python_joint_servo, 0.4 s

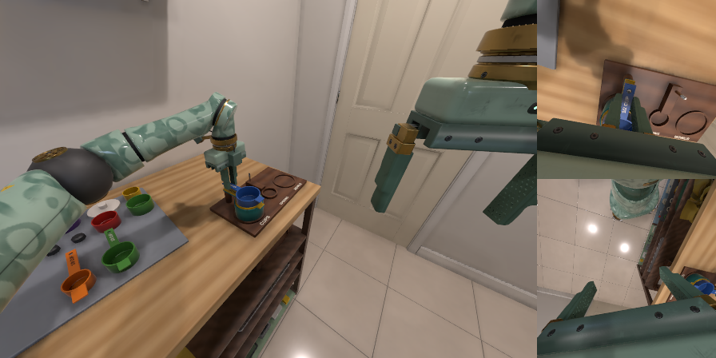R joints 145 39 -90 112 -95 127 -148, 384 -150 278, 0 0 -100, 0 100 0, 110. L joints 107 26 -82 65 -135 124 59, 636 198 96, 0 0 -100, 89 -45 0, 17. Torso joints 219. Base. Camera 208 14 411, 82 13 -55, 15 -99 0
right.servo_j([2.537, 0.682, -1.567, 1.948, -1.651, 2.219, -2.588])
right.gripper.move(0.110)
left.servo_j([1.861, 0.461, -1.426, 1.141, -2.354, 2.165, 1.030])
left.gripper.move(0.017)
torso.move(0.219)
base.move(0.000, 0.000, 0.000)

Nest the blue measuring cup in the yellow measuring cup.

left.servo_j([1.848, 0.466, -1.422, 1.153, -2.356, 2.156, 1.043])
left.gripper.move(0.000)
